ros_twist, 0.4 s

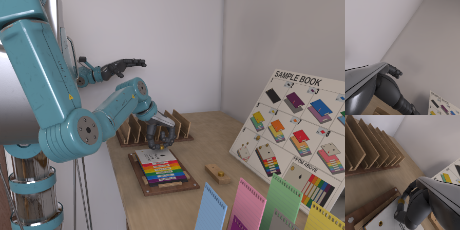R 379 -32 27, 0 0 -100, 95 32 0, 4, tips 18 33 106, 19 59 108, 7 45 63. L 347 293 241, 54 -84 -6, -80 -49 -34, 96, tips 15 12 123, 21 -106 124, 4 -106 125. Base. Camera 151 -943 384, 27 93 -25, 96 -28 -1

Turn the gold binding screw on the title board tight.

right_twist: {linear: {x: 0.000, y: 0.005, z: 0.004}, angular: {x: 0.00, y: 0.00, z: 1.38}}
right_gripper: {position: 0.007}
right_thumb: {thumb_x: 0.000, thumb_y: -0.019, thumb_z: 0.004}
right_index: {index_x: -0.002, index_y: 0.019, index_z: 0.006}
right_middle: {middle_x: 0.000, middle_y: 0.000, middle_z: 0.000}
left_twist: {linear: {x: 0.000, y: 0.000, z: 0.000}, angular: {x: 0.00, y: 0.00, z: 0.00}}
left_gripper: {position: 0.096}
left_thumb: {thumb_x: 0.000, thumb_y: 0.000, thumb_z: 0.000}
left_index: {index_x: 0.000, index_y: 0.000, index_z: 0.000}
left_middle: {middle_x: 0.000, middle_y: 0.000, middle_z: 0.000}
cmd_vel: {linear: {x: 0.000, y: 0.000}, angular: {z: 0.000}}
